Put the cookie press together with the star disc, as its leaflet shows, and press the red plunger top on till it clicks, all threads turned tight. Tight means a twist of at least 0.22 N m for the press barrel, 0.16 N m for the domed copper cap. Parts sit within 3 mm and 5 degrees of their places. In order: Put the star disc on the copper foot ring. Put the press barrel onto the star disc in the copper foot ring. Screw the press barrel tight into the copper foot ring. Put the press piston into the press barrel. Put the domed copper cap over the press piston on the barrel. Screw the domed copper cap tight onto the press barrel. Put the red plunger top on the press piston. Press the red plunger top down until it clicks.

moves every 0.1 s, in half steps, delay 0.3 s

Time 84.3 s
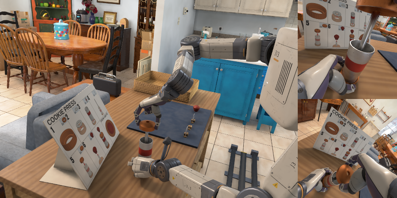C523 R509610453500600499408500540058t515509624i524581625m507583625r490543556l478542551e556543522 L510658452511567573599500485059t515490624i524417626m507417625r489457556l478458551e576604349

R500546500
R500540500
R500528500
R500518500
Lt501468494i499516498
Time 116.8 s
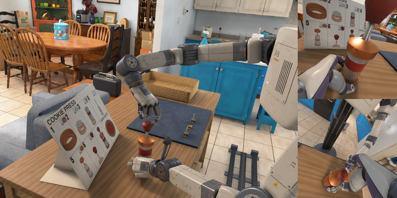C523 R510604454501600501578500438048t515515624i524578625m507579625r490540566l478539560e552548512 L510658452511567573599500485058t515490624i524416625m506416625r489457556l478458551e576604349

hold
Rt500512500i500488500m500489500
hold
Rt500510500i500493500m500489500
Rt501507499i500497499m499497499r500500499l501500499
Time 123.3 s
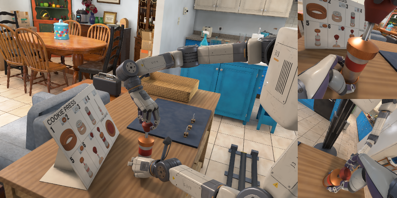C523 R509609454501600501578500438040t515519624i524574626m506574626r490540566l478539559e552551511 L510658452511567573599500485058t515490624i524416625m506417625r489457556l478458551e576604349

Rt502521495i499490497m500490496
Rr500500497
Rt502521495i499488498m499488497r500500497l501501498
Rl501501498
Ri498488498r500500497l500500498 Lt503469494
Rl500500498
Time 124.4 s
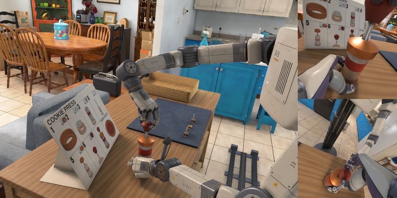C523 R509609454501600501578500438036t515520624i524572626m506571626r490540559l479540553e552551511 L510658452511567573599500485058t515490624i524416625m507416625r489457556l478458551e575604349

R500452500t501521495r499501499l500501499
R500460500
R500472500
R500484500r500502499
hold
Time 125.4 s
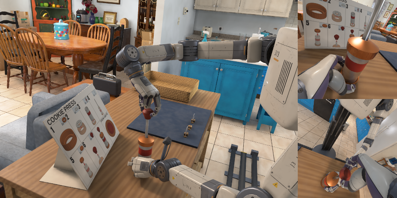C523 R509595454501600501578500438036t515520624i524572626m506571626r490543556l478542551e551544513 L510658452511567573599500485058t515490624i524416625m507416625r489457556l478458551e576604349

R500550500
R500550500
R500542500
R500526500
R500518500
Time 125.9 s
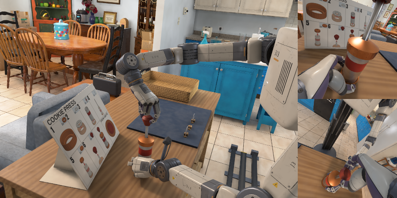C523 R509604454502600501578499438036t515520624i524572626m506571626r490543556l478542551e551548512 L510658452511567573599500485058t515490624i524416625m507416625r489457556l478458551e576604349

hold
hold
Lt504468494i498517498m499514497
hold
hold
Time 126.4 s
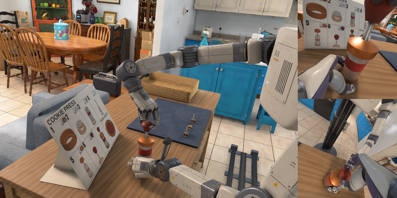C523 R509609454501600501578500438036t515520624i524572626m506571625r490543556l478542551e552551511 L510658452511567573599500485058t515490624i524416625m507416625r489457556l478458551e576604349

Rt500511498i499494499m500495499 L500500500t501484498i499508499m500507499
Rt501500500i500500501m500499500 Lt499500500i501500500m501500500
Rt500498500i500502500m500502500 L500498497t500502500i500498500m500498500
R499498501t500496500i500504500m500504500 Lt500504500i500496500m500496500
R499492501t500491500i500511499m500511500r500499502l500499501 L500500500t500511500i500490500m500490500r500501502l500501501
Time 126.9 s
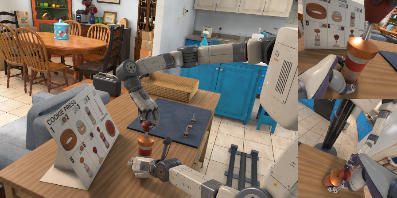C523 R509609454501600501578500438037t515519624i524572626m506572626r490543556l478542551e552551511 L510658452511567573599500485059t515490624i524416625m506416625r489457556l478458551e575604349

R500484500t500488500i500515499m500515499r500496504l501498505 Lt500517499i499486500m500483500r500500504l501503503
R501468499t500491500i500510499m500511499r500499505l500499504 L500496497t500512500i499490500m500489500r500501504l501502505
R499452499t500496500i500504500m500505500r500499503l501498504 L498488487t500505500i499495500m500494500r501503504l501501503
R493430502r500501504l500499504 L496474472i500499500m500499500r500502504l500500502
R485422505m500499500l501499504 L493458459t500499500r500501505l500500502
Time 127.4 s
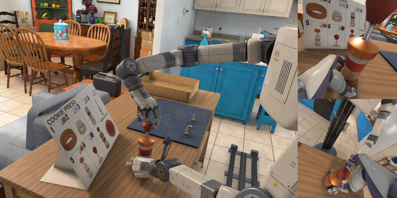C523 R509607454501600501578500438063t515508625i524586625m506586625r490541559l478540554e552550512 L510658452511567574599500485089t515506624i524402625m507401625r490458559l478461553e575604349

R474438511r500501503 L493436448t500499500m500501500r500499503
R465462515r500500502 L491418447r500500502l501500502
R461480519l500500501 L493414456r500500501l501500502
R466488518r500499501 L496424472e486470453
R475492513r500499501 L499446483l500500501
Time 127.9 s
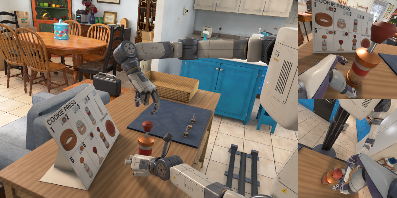C523 R506591455501600501578500438066t515506625i524588626m506587625r490542564l479539559e550543512 L508648443511567573599500486092t515507624i524400625m507399625r490460565l478461557e575601340

R486492506 L498468487l500500501
R495496503 L500484494
R499498501
hold
hold
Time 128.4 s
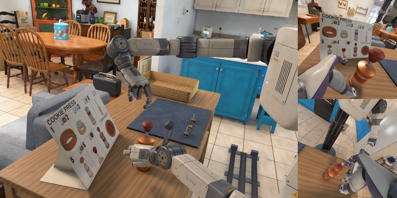C523 R499588459501600501578499438066t515506625i524588626m506587625r490540566l479539560e548540507 L507633437511567573599500485092t515507624i524400625m507400625r490460566l479461559e573595329

hold
hold
hold
hold
hold
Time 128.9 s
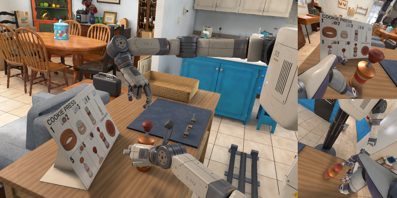C523 R499588459501600501578500438066t515506625i524588626m506587625r490540566l479539560e548540507 L507633437511567573599500485092t515507624i524400625m507400625r490460566l479461560e572595329

hold
hold
hold
hold
hold
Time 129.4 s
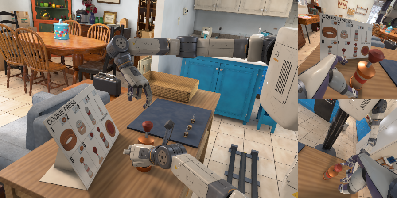C523 R499588459501600501578500438066t515506625i524588626m506587625r490540566l479539560e548540507 L507633437511567573599500485092t515507624i524400625m507400625r490460566l479461560e572595329

done
